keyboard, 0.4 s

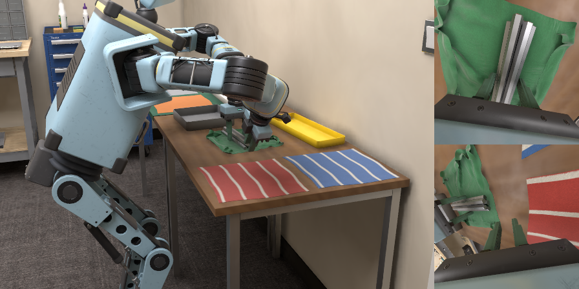R 98 549 1531, -21 85 49, 32 53 -78, 23. L 64 584 1717, 0 100 0, -92 0 -38, 47. Base. Camera 1381, 0 34 94, 100 1 0

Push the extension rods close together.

L> z4
